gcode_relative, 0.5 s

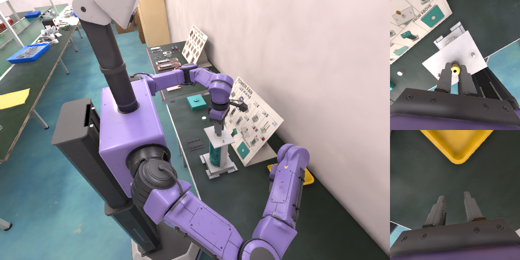R 501 -269 102, 0 0 -100, 71 -71 0, 39. L 368 1 248, 0 0 -100, -73 -69 0, 18. Base. Camera 113 -530 812, 19 70 -69, 94 -33 -7

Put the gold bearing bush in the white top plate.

T2 G91 G1 X0.5 Y-0.6 Z-6.6 A0.0 B0.0 C0.0 S0.3
